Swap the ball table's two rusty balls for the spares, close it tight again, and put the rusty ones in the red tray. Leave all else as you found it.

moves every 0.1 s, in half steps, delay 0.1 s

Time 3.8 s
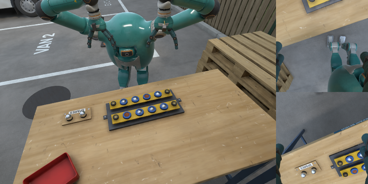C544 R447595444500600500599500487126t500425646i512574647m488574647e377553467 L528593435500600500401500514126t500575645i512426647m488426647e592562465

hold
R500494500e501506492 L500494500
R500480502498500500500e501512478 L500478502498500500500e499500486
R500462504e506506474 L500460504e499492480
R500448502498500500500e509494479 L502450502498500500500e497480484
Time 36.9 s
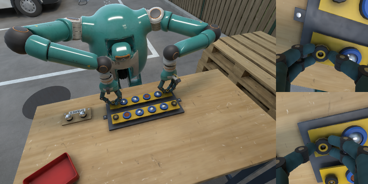C544 R461646386500600500598500520020t500481644i512518646m488519646e393555381 L535646403500600500416500446019t500518644i512481646m488482646e595588448

R501500496500388502500i500488496 L504500499500388500500
R502500498500388500500t500516494i500487496 L504500499500388500500t500476489i500520492m500518493
R502500498502388500500t500519492i500484494m500483494e500502498 L504500499500388500500e502502502
R502498498500386500500t500518493i500486495m500484495 L504500501500388500500t500477489i500519493m500517493
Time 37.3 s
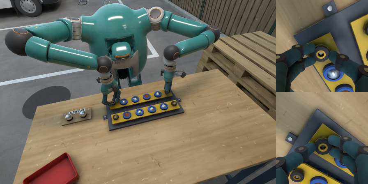C544 R461646385500600500550500586020t500481644i512518646m488519646e392557381 L535646403500600500483500401019t500518644i512481646m488483646e595590449

R504498499500386500500t500515494i500488495m500486495 L506500501498388500500
R504500499500388500500i500488496m500487496e502504498 L506500501500388500500t500478490i500518493
R504500501500388500500m500486495 L504500503500388500500
R504498501500388500500t500517493i500486495m500485495 L504498503500388500500
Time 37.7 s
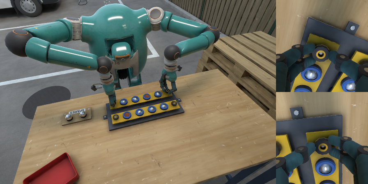C544 R461646385500600500469500595020t500481644i512518646m488519646e392557380 L535646403500600500562500422020t500518644i512481646m488482646e595591449

R504496503500388500500t500519492i500484494m500483494e500500500 L503496505500390500500m500516493
R504494503500386500500t500520491m500482493 L503494505500388500500
R504494503500388500500m500483493 L501492504500388500500
R502496502500396500500t500519492e500500500 L501496504500396500500e500502498
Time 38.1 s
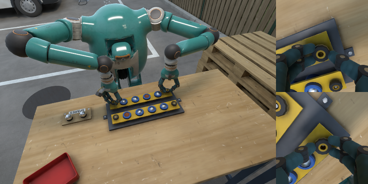C544 R462645385500600500409500540020t500481644i512518646m488518646e392558380 L536645403500600499600500493020t500518644i512481646m488482646e595593450

R502496502500434500500 L500498502500436500500
R502498502500476500500 L502498502502476500500
R502498502500496500500t500516493i500487495m500485494 Lt500477490i500519493m500517494
Rt500517493i500486495m500484494
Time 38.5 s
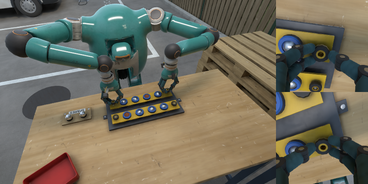C544 R462645385500600500400500502020t500481644i512518646m488519646e392558380 L536644403500600500595500533020t500518644i512481646m488482645e595593450

R500496502t500518492i500485494m500483494 L500498502
R497482504t500519492i500484494 L501484504
R494470507500506500500 L502470509500506500500t500480491i500519492
R481474514500532500500t500513495i500489496m500487495 L506472518498532500500
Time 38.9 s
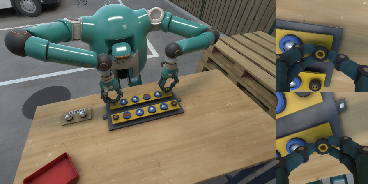C544 R461642386500600500400500502020t500481644i512518646m488519646e392557380 L536642404500600500595500532019t500518644i512481647m488482646e595593450

R464488525500564500500t500512496i500490497m500488496 L511486527500562500500t500481492i500518493m500516494
R449498536500588500500e457484518 L516496542502586500500
R440502545500602500500t500514494i500489496e448484522 L520500551500600500500t500481492i500517493
R437504548500608500500t500516494i500488496m500486495e446490523 L523504556500606500500t500482492m500515494
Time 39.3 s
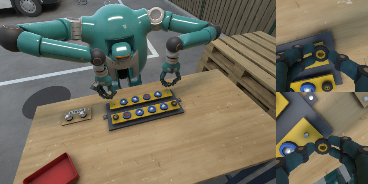C544 R453640392500600500414500551020t500480645i512518646m488518646e385553383 L539639411500600500598500482020t500518644i512481646m488482646e598589455

R439510546500606500500t500518492i500487495m500485494e453502521 L523506556502608498500
R452518535500588500500i500486494m500484494e464506515 L520506551502608500500
R466528524502564500500 L518510549502604500500
R481540514502536502500i500486495 L517518538500582500500
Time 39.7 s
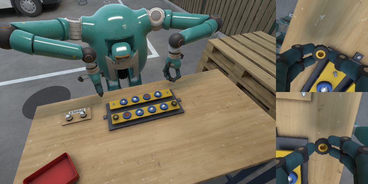C544 R441643401501600500467500594020t500481644i512517646m488518646e374553388 L544641423500600500556500417020t500518644i512481646m488482646e603583467

R491550506t500513495i500490497m500488496 L511528527500556500500
R498552502 L506540518502528500500
R500544500t500510497i500492498m500491497 L502550509500508500500
R500528500t500503499i500497499m500497499 L502550502
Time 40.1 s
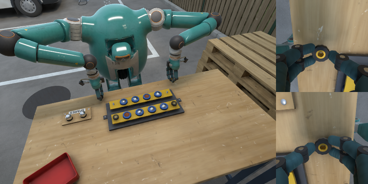C544 R439653402500600501477499597020t500481644i512518646m488519646e375559386 L546648428500600500524500403020t500518644i512481646m488482646e604582475

R500510500t500499500i500500499m500501500 L500544500500500500500t500485494i500513495m500511496
R500502500498500498500t500498500i500502500m500502500 L500526500t500495499i500504499m500504499
Rt500498500i500503500m500503500 L500510500t500501500i500499500m500499500
R500500500500500500500t500497500i500503500m500504500 Lt500502500i500498500m500498500
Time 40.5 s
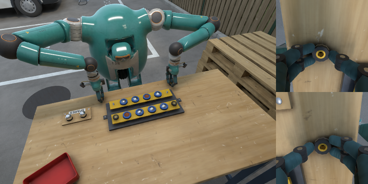C544 R439656402500600500477500597025t500478645i512519646m488520647e375562385 L546656428500600500524500403021t500519645i512480646m488481646e604587475

Ri500503500m500503500 Lt500503500i500497500m500497500
Ri500503500m500503500 Lt500503500i500497500m500497500
Rt500499500i500503500 L500500500i500497500m500497500
Rt500499500 Lt500502500
R500492500t500499500 L500490500t500502500m500498500
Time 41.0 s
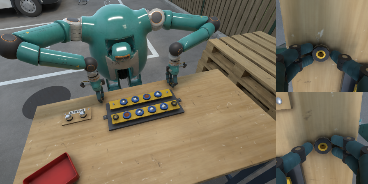C544 R439656402500600500477500597031t500476645i512523646m488524647e375562385 L546656428500600500524500403029t500523645i512477647m488478646e604587475

R500476500t500499500 L500470500t500502500
R502464500 L496448497t500508500i500493500m500492500
R502462500 L491430494t500516500i500485500m500484500
R502470500 L475434483t500517500i500484500m500483500e494480462
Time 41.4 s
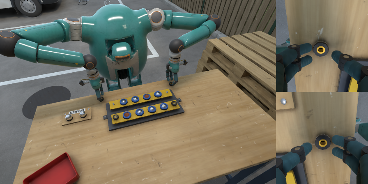C544 R440651402500600500477500597033t500475645i512524646m488525647e374559386 L546650428500600500524500403035t500526645i512474647m488475646e604584475

R502484500 L451458461i500488500
L426484444m500494500
L408496432
L399498426
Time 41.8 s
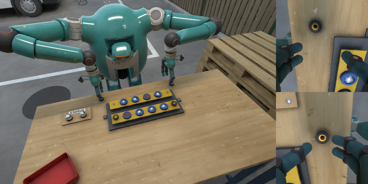C544 R440647403500600500477500597033t500474645i512524646m488525647e374557387 L536640421500600500524500403066t500542645i512459647m488459646e600587459

L395500425502500500500e418520374
L395502425e415494388
L399502426500500502500e413492406
L413500437
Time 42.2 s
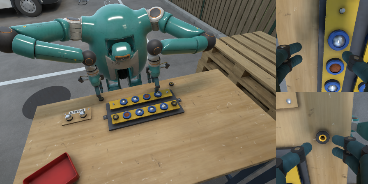C544 R440647403500600500477500597033t500474645i512524646m488525647e374556387 L513640405500600502523502403068t500543645i512458647m488458646e582592431

L436500454
R500500500 L461500471
L484500488
L496500497
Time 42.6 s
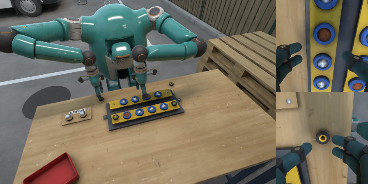C544 R440647402500600500477500597033t500474645i512524646m488525647e374556387 L498640394500600502523502403068t500543645i512458647m488458646e568592420

hold
hold
L500512500
L500524500
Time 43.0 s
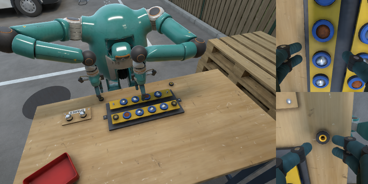C544 R440647402500600500477500597033t500474645i512524646m488525647e374556387 L498640394500600502523502403068t500543645i512458647m488458646e568592419

L498534500
L498538498
L500536500502500500500
L500528500t500496500i500504500m500504500
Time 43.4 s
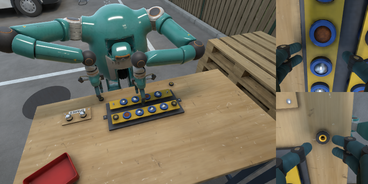C544 R440647402500600500477500597033t500474645i512524646m488525647e374556387 L497648394500600502523502403068t500543645i512458647m488458646e568596420

L500514500t500497500i500501500m500501500
Lt500489499i500508499m500508499
Lt500497500i500503500m500503500
Lt500495500i500505500m500505500
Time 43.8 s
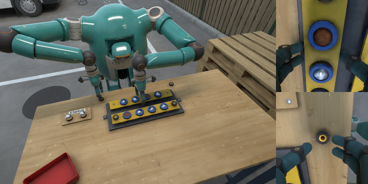C544 R440647402500600500477500597033t500474645i512524646m488525647e374556387 L497650394500600502523502403057t500537645i512463646m488463646e567598421

Lt500496500
Lt500480496i500515498m500514498
Lt500467489i500525494m500525494
Lt500462485i500530492m500530492
L500498500t500465486i500529492m500528492
L500494500t500466487
Lt500468488i500527492m500527493
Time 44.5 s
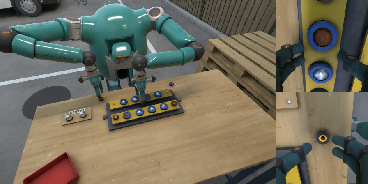C544 R440647402500600500477500597033t500474645i512524646m488525647e374556387 L497650394500600503524503403051t500533645i512465647m488465646e567598421

Lt500469489i500526493m500526493
Lt500470490m500525494
Lt500471490i500525494
L500498500t500471491
L498494500
L498488498
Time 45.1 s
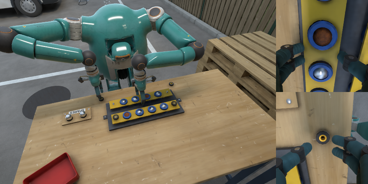C544 R440647402500600500477500597033t500474645i512524646m488525647e374556387 L497650394500600503524503403052t500533645i512465647m488465646e567597421

L498484498i500524494m500524495
L500480500
L500478500
L500482500t500472491
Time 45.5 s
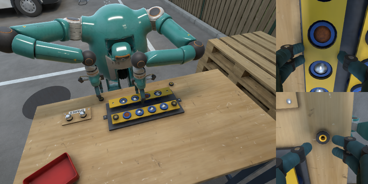C544 R440647402500600500477500597033t500474645i512524646m488525647e374556387 L497646394499600502524503403052t500533645i512465646m488465646e567596420

L500490500m500523494
hold
Li500523494
hold
R500496500 L502496500
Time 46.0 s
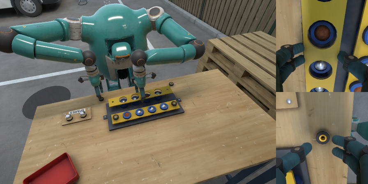C544 R440647402500600500477500597033t500474645i512524646m488525647e374556387 L497644394500600502524502403052t500534645i512465646m488465646e567594420

R502480500 L506482501
R506462499t500495500i500505500m500505500 L513468505
R527462498t500491500i500509500m500508500 L537470510
R554472495 L566482518
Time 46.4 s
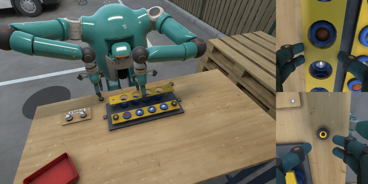C544 R441642402500600500477500597037t500472645i512526646m488527647e373554388 L499640394499600502523502403052t500534645i512465646m488465646e569593420

R590488492e593490466 L595494524
R615496489e618496463 L613498528
R625500489e627506469 L618498531
R627500490e625512481 L618498533
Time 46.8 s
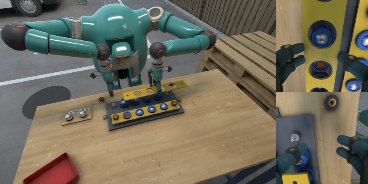C544 R461639400500600500477500597050t500466645i512533646m488532647e391552382 L521639399499600502524502403052t500534645i512465646m488465646e584589433

R627502490e621516491 L618498533
R627500488e614516501 L618498531
R625502489e611520509 L616502531
R617500490e601518515 L609498527500500498500
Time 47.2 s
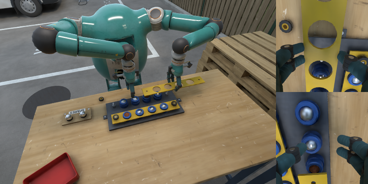C544 R489640398499600500477499597050t500466645i512533646m488533647e418555379 L547639406499600502524502403052t500534645i512465646m488465646e599583456

R590502492e576518516 L583498522
R561500492e550512513 L556498516
R530498494 L527496506
L508500502
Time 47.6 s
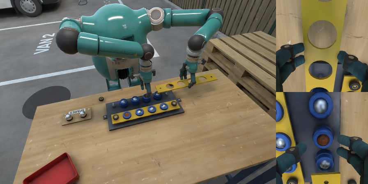C544 R507640396500600500477500597050t500466645i512533646m488533647e436558383 L563638410500600502524502403052t500534645i512465646m488465646e604576472

hold
hold
R500518502
R500536502
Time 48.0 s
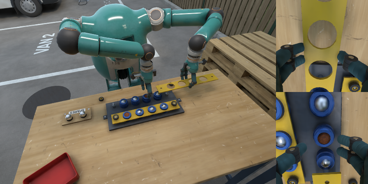C544 R507640396500600500477500597050t500466645i512533646m488533647e436559383 L564638410500600502524502403052t500534645i512465646m488465646e604575472

R500542502
R500536502t500504501i500496501m500496500
R500524500m500495500
R500510500t500505500i500495500m500495500
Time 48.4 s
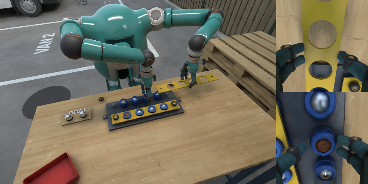C544 R507648397500600500477500597047t500467646i512532647m488531647e438564382 L564638410500600502524502403052t500534645i512465646m488465646e604575472

Rt500506500i500495500m500495500
Rt500506500i500494500m500495500
Rt500509498i500493499m500493499
Rt500520492i500484495m500484495
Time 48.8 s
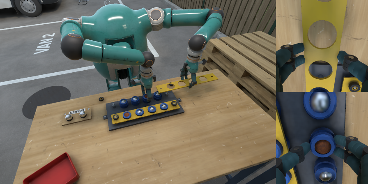C544 R507649397500600500477500597037t500473646i512527647m488527647e438564382 L564638410500600502524502403052t500534645i512465646m488465646e604575472

Rt500526489i500480493m500480493
R500486500t500521491i500482494m500483494
R500470500t500521493m500482495
R500450500t500519494m500483495e493466505
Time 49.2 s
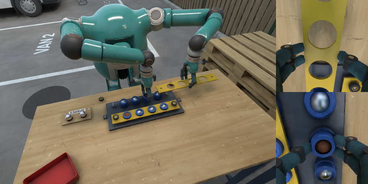C544 R507647397500600500477500597034t500475645i512526647m488525646e438564382 L564638410500600502524502403052t500534645i512465646m488465646e604575472

R497442504i500482495e491460506
R495450523i500483495e493464505
R488468547t500519493i500484495m500485495e497474504
R483486572t500518494i500485496m500485496e503480507
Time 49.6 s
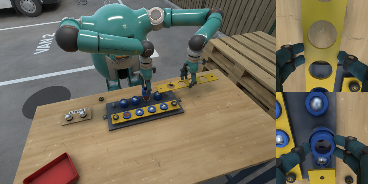C544 R506637400500600500477500597034t500474645i512526647m488525646e436556383 L564639410500600502524502403052t500534645i512465646m488465646e604575472

R480500588m500486496e512482511
R482524576
R487540550t500517494
R493548525
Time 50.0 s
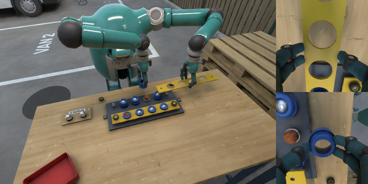C544 R502639416500600500477500597034t500474645i512526647m488525646e438554385 L564639410500600502524502403052t500534645i512465646m488465646e604575472

R496554511
R497552504
R500542500t500513496i500489497m500490497
R500526500t500504499i500496499m500496499
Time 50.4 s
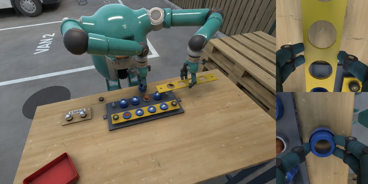C544 R501650419500600500477500597034t500474645i512526647m488525646e441560385 L564638410500600502524502403052t500534645i512465646m488465646e604575472

R500510498t500499500i500501500m500501500
Rt500498500i500502500m500502500
R500500500t500497500i500503500m500503500
Rt500496500i500504500m500504500
Rt500495500i500505500m500506500
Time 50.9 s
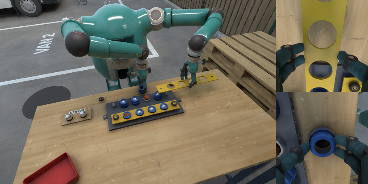C544 R502652418500600500477500597039t500471645i512528647m488527647e442563384 L564638410500600502524502403052t500534645i512465646m488465646e604575472

hold
R500494500e502488502
R500478500i500501500
R500462498t500502500i500498500m500498500
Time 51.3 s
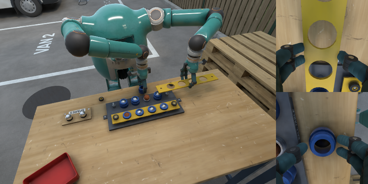C544 R502652418500600500477500597049t500467645i512533647m488532647e442562385 L564638410500600502524502403052t500534645i512465646m488465646e604575472

R502448492t500514497i500489498m500489498
R505450478t500503500i500498500m500498500
R511468457t500515496i500488497m500488497
R515488438t500495502i500502501m500502501
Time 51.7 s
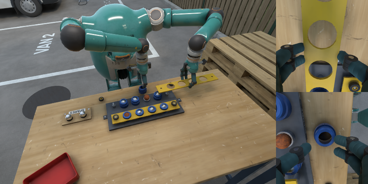C544 R502642416500600500477500597035t500475644i512527646m488527646e439556385 L564638410500600502524502403052t500534645i512465646m488465646e604575472

R518498422e487510493
R518500424t500492502e493510494
R514502442e496508497
R509504465
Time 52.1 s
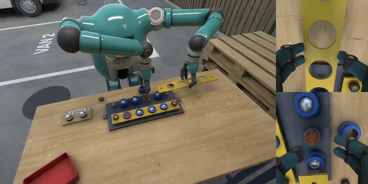C544 R506640401500600500477500597040t500471646i512528647m488528646e437558383 L564638410500600502524502403052t500534645i512465646m488465646e604575472

hold
hold
hold
hold
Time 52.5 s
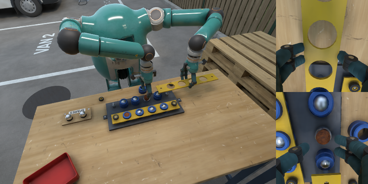C544 R507641397500600500477500597041t500470645i512528647m488528647e437559383 L564638410500600502524502403052t500534645i512465646m488465646e604575472

R500518500
R500538500
R500546500
R500540500t500504500i500496500m500496500
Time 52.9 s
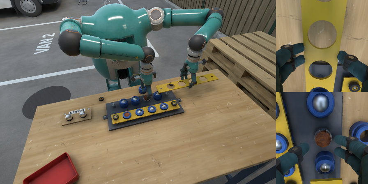C544 R507645397500600500477500597041t500470645i512529647m488528647e437561383 L564638410500600502524502403052t500534645i512465646m488465646e604575472

R500526500t500508500i500493500m500493500
R500510500t500509497i500492498m500493498
R500502500t500502500i500497500m500497500
Rt500504500i500495500m500496500
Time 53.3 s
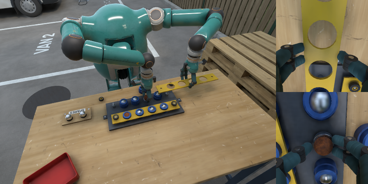C544 R507650397500600500477500597029t500477645i512523646m488523646e438565382 L564638410500600502524502403052t500534645i512465646m488465646e604575472

Rt500497502i500501501
Ri500501500m500496500
R500496500t500513495i500489496m500491497
R500480498t500525489i500480493m500482493
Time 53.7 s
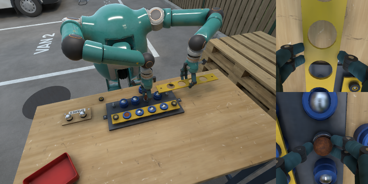C544 R507650397500600500477500597029t500476646i512523647m488521647e438565382 L564638410500600502524502403052t500534645i512465646m488465646e604575472

R498460498500498500500t500525489i500480493m500482493
R493444492500496500500m500482493e484460501
R483440482498492500500t500522490m500483493
R464456458496478501500t500524488i500479492m500481492
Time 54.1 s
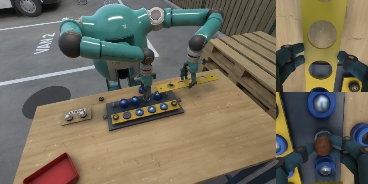C544 R506643396500600500475500597023t500480644i512520646m488519646e436560383 L564638410500600502524502403052t500534645i512465646m488465646e604575472

R444478437493464503500t500527486i500477490m500478490
R431496420493456505500t500530484i500474489m500476489
R424500413493452505500e425498486
R421502410491450504500e422498490
